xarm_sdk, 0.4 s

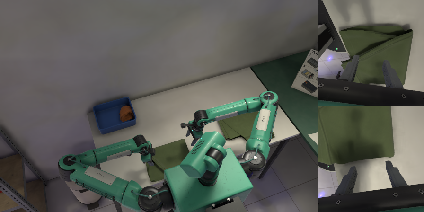R 436 -122 124, -2 25 -97, 100 2 -1, 60. L 394 139 122, -6 -26 -96, 94 -35 4, 49. Base. Camera -327 345 1650, 56 -20 -80, -34 -94 -1
right.set_servo_cartesian([436.1, -122.2, 123.5, -179.2, -14.3, 90.8])
right.set_gripper_position(465)
left.set_servo_cartesian([394.0, 139.2, 121.5, 177.7, 15.4, 68.9])
left.set_gripper_position(381)
base.move(0.0, 0.0, 0.0)

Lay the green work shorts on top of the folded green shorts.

right.set_servo_cartesian([452.3, -124.0, 123.2, -179.9, -14.1, 90.4])
left.set_servo_cartesian([436.0, 154.0, 122.8, 179.4, 14.4, 84.1])
base.move(0.0, -0.3, 0.0)
